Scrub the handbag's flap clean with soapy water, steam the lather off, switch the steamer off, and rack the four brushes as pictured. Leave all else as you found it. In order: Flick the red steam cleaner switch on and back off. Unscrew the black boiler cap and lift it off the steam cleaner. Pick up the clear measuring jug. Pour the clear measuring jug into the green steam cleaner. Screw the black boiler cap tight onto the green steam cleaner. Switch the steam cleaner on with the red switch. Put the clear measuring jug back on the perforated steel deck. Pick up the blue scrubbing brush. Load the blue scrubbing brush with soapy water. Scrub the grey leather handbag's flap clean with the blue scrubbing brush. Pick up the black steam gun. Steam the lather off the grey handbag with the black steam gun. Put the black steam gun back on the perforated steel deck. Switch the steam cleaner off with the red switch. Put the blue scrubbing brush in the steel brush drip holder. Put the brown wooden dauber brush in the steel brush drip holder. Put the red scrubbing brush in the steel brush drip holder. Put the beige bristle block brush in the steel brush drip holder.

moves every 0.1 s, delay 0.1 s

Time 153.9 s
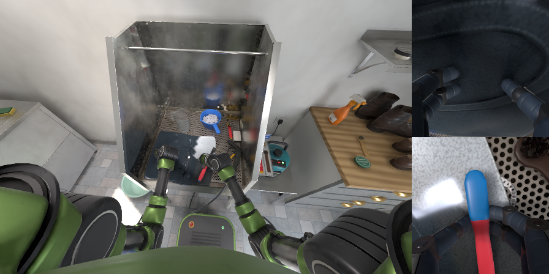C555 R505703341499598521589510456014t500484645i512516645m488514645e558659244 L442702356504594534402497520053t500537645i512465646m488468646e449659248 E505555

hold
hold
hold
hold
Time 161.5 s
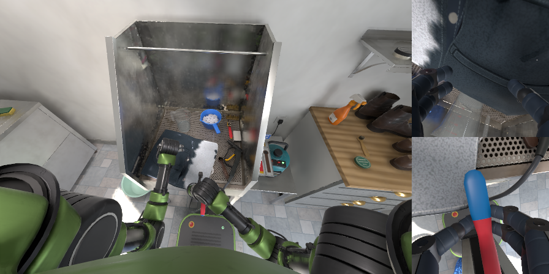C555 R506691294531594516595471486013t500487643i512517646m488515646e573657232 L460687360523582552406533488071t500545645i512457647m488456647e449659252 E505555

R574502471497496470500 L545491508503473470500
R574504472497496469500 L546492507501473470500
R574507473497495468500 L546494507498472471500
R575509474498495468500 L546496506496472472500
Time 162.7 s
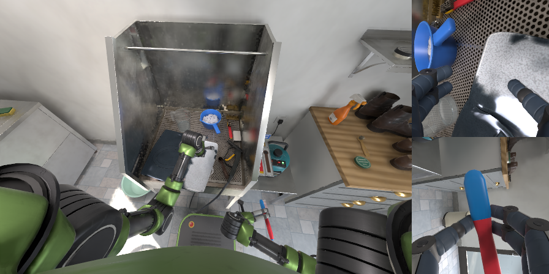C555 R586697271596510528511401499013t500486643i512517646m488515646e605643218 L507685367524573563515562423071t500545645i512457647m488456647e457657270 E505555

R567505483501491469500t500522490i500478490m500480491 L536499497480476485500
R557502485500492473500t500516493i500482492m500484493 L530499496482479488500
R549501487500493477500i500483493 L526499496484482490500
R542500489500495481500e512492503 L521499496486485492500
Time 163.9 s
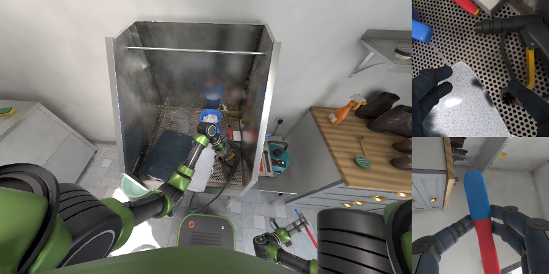C555 R623697262578456544453412495013t500486644i512517646m488515646e615635217 L527686363519591538562519424071t500545645i512457647m488456647e465652282 E505555

R555492486499492476500 L525502487480482494500
R570487483499490470500 L532502484473478493500
R576483483498490468500 L535503482470476493500
R576477484498491467500t500518492i500482492m500484493 L535504480469476493500
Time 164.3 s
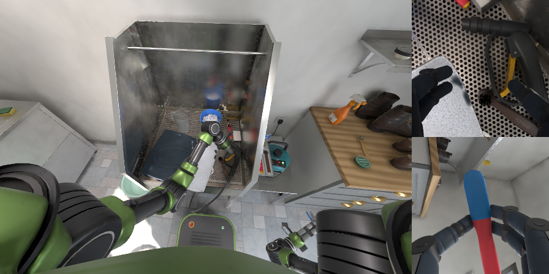C555 R640694258560438550432427491013t500486644i512517646m488515646e618634220 L535687359519596521576499435071t500545645i512457647m488456647e469649287 E505555

R574472485497492468500t500520491i500479491m500481492 L532505480470477493500
R567468486497493471500t500523489i500477490m500479491 L521504484478483495500
R560466487496494475500t500524488i500476489m500478490
R548470489496496480500 L503500496495496499500
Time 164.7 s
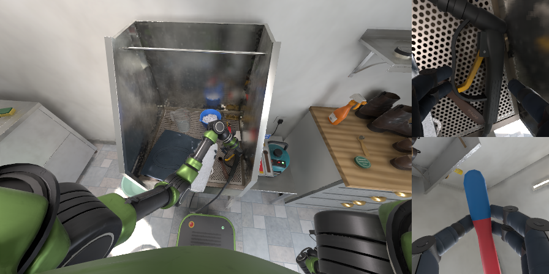C555 R663685253529423557412455485013t500486644i512517646m488515646e617635223 L545689353523597495588477459071t500545645i512457647m488456647e471648289 E505555

R531479493497498487500
R514490496499500494500
hold
Rt500520491i500479491m500481492
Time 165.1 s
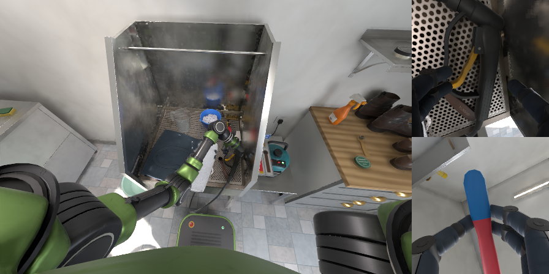C555 R673679252516422560406469484013t500486644i512517646m488515646e614638225 L546689353523597493589476462071t500545645i512457647m488456647e471647290 E505555

Rt500516494i500483493m500485494
hold
Rt500516493
R498499500 L498499499
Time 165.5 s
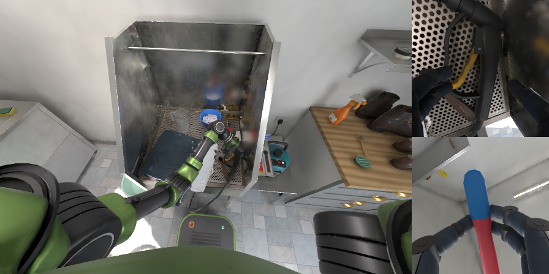C555 R674679251516422560406468484013t500486644i512517646m488515646e614638225 L546689353524597493589476461071t500545645i512457647m488456647e472647290 E505555

R497499500 L497499499
hold
hold
hold
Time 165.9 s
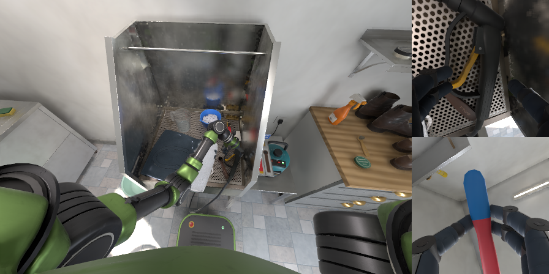C555 R673679252516422560406468484013t500486644i512517646m488515646e615638225 L545689353524597493589476461071t500545645i512457647m488456647e471648290 E505555

hold
hold
hold
hold
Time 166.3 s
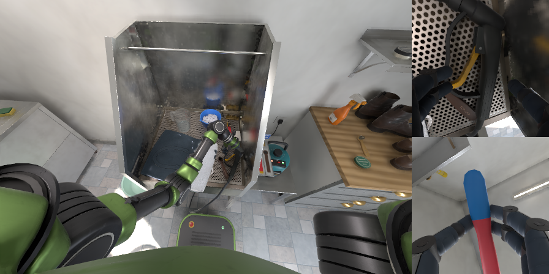C555 R673679252516422560406468484013t500486644i512517646m488515646e615638225 L545689353524597493589476461071t500545645i512457647m488456647e471648290 E505555

hold
hold
hold
hold
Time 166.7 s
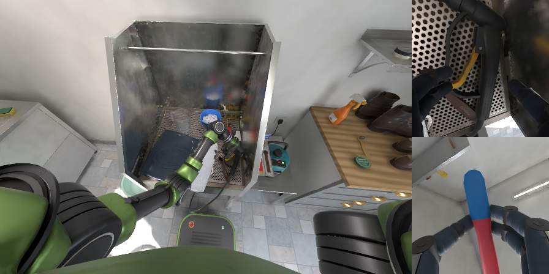C555 R673679252516422560406468484013t500486644i512517646m488515646e615638225 L545689353523597493589476461071t500545645i512457647m488456647e471648290 E505555

hold
hold
hold
hold
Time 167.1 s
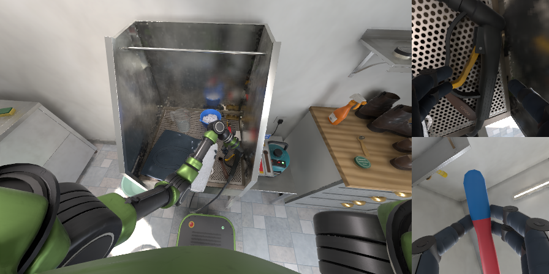C555 R673679252516422560406468484013t500486644i512517646m488515646e615638225 L545689353523597493589476461071t500545645i512457647m488456647e471648290 E505555

hold
hold
hold
hold
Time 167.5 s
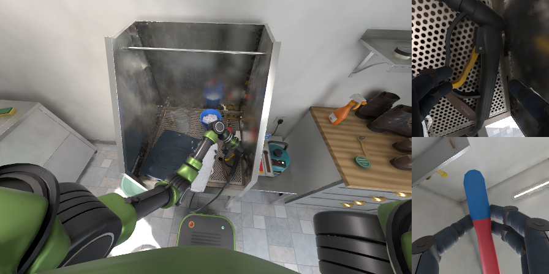C555 R673679252516422560406468484013t500486644i512517646m488515646e615638225 L545689353523597493589476461071t500545645i512457647m488456647e471648290 E505555

hold
hold
hold
hold
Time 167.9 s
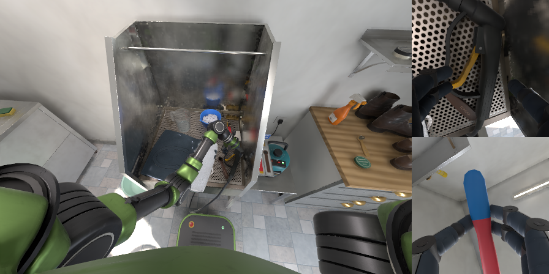C555 R673679252516422560406468484013t500486644i512517646m488515646e615638225 L545689353523597493589476461071t500545645i512457647m488456647e471648290 E505555

hold
hold
hold
hold
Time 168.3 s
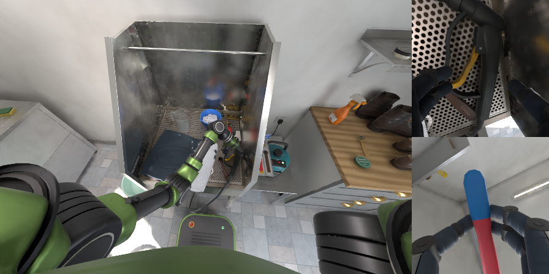C555 R673679252516422560406468484013t500486644i512517646m488515646e615638225 L545689353523597493589476461071t500545645i512457647m488456647e471648290 E505555

hold
hold
hold
hold
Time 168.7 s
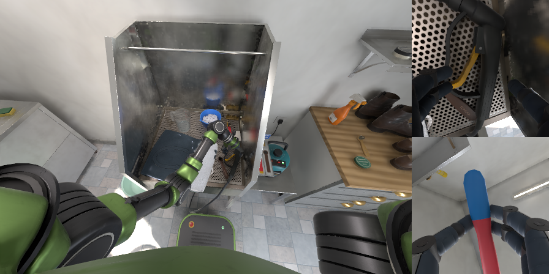C555 R673679252516422560406468484013t500486644i512517646m488515646e615638225 L545689353523597493589476461071t500545645i512457647m488456647e471648290 E505555

hold
hold
hold
hold
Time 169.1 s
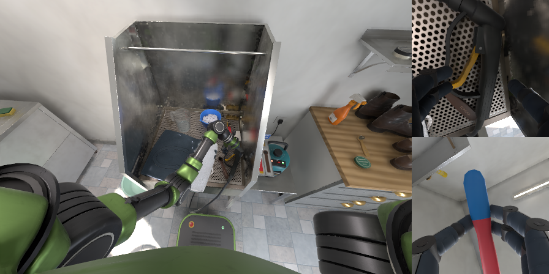C555 R673679252516422560406468484013t500486644i512517646m488515646e615638225 L545689353523597493589476461071t500545645i512457647m488456647e471648290 E505555

hold
hold
hold
hold
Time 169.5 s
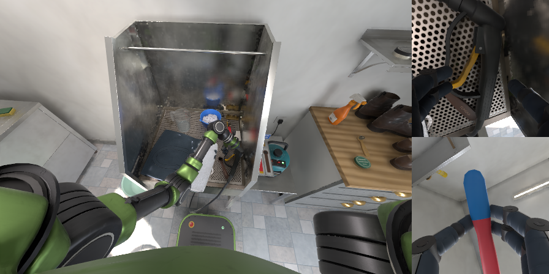C555 R673679252516422560406468484013t500486644i512517646m488515646e615638225 L545689353523597493589476461071t500545645i512457647m488456647e471648290 E505555

hold
hold
hold
hold
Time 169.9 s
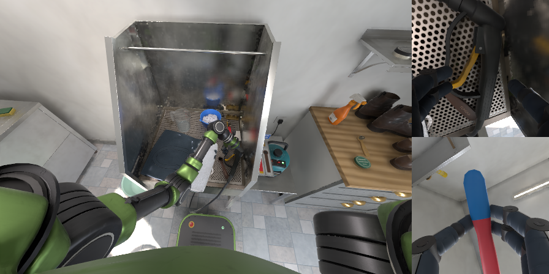C555 R673679252516422560406468484013t500486644i512517646m488515646e615638225 L545689353523597493589476461071t500545645i512457647m488456647e471648290 E505555

hold
hold
hold
hold
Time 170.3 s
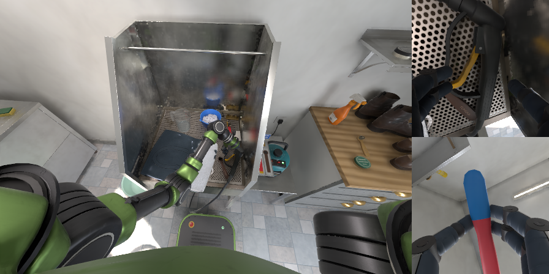C555 R673679252516422560406468484013t500486644i512517646m488515646e615638225 L545689353523597493589476461071t500545645i512457647m488456647e471648290 E505555

hold
hold
hold
hold
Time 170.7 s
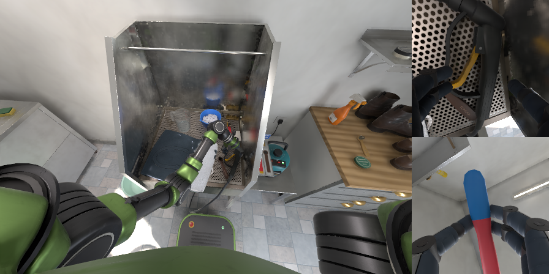C555 R673679252516422560406468484013t500486644i512517646m488515646e615638225 L545689353523597493589476461071t500545645i512457647m488456647e471648290 E505555

hold
hold
hold
hold
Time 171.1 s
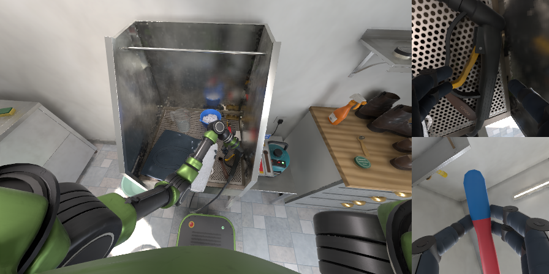C555 R673679252516422560406468484013t500486644i512517646m488515646e615638225 L545689353523597493589476461071t500545645i512457647m488456647e471648290 E505555

hold
hold
hold
hold
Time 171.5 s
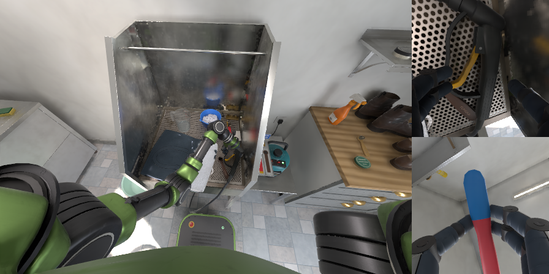C555 R673679252516422560406468484013t500486644i512517646m488515646e615638225 L545689353523597493589476461071t500545645i512457647m488456647e471648290 E505555

hold
hold
hold
hold
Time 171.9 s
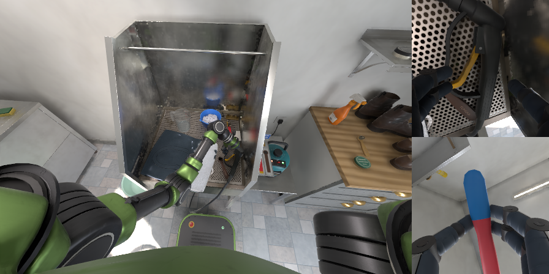C555 R673679252516422560406468484013t500486644i512517646m488515646e615638225 L545689353523597493589476461071t500545645i512457647m488456647e471648290 E505555

hold
hold
hold
hold
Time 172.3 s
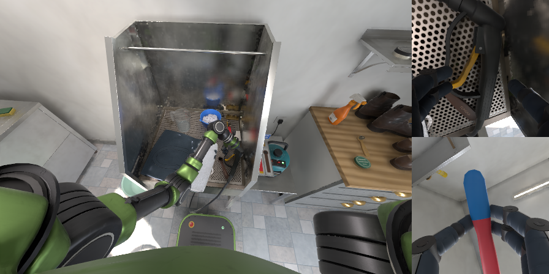C555 R673679252516422560406468484013t500486644i512517646m488515646e615638225 L545689353523597493589476461071t500545645i512457647m488456647e471648290 E505555

hold
hold
hold
hold
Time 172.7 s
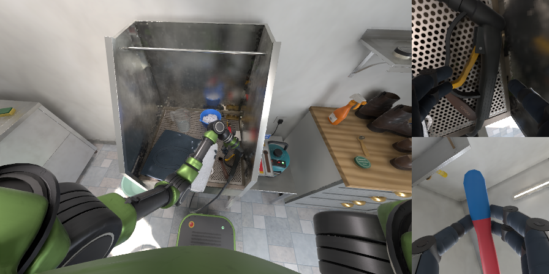C555 R673679252516422560406468484013t500486644i512517646m488515646e615638225 L545689353523597493589476461071t500545645i512457647m488456647e471648290 E505555

hold
hold
hold
hold
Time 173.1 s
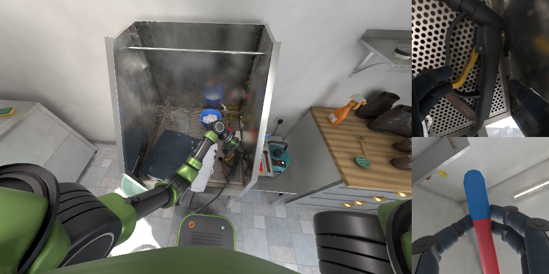C555 R673679252516422560406468484013t500486644i512517646m488515646e615638225 L545689353523597493589476461071t500545645i512457647m488456647e471648290 E505555

hold
hold
hold
hold
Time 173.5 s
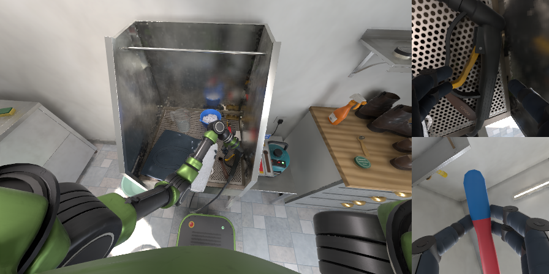C555 R673679252516422560406468484013t500486644i512517646m488515646e615638225 L545689353523597493589476461071t500545645i512457647m488456647e471648290 E505555

hold
hold
hold
hold
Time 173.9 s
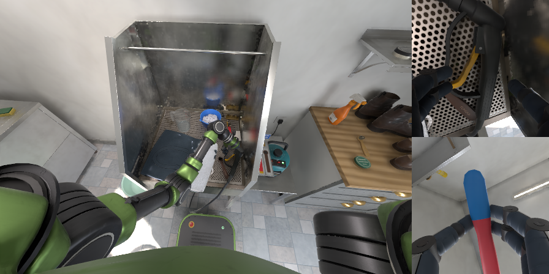C555 R673679252516422560406468484013t500486644i512517646m488515646e615638225 L545689353523597493589476461071t500545645i512457647m488456647e471648290 E505555

L504514496502502502500
L508528493504503504500
L510534492504503505500
L508530494
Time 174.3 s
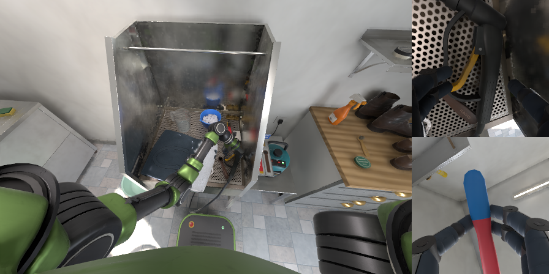C555 R673679252516422560406468484013t500486644i512517646m488515646e615638225 L547696351520598496589480459071t500545645i512457647m488456647e473648289 E505555

L505523496
L502518498
L500511499501500500500
L499507499
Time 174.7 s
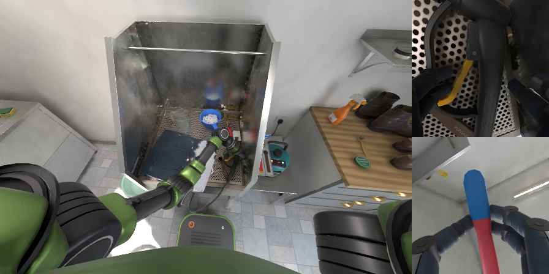C555 R673679252516422560406468484013t500486644i512517646m488515646e615638225 L549702351518598497589482458071t500545645i512458647m488456647e474647289 E505555

Li500498500
hold
Li500497500m500501500
hold
